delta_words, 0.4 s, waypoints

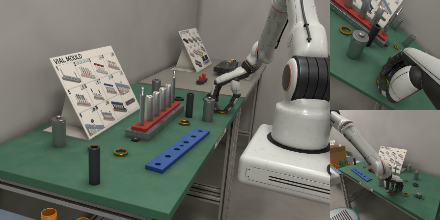R 285 453 1530, -1 100 0, -94 -1 34, 23, tips 24 53 172, 34 93 176, 6 101 177, -17 111 173, -39 113 155. Base. Camera 480, 2 30 95, 100 -5 0

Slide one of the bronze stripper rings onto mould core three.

R left 74 up 118 near 74 tipaway 0 close 14t502517493i499492497m501491497r500500500l500500500
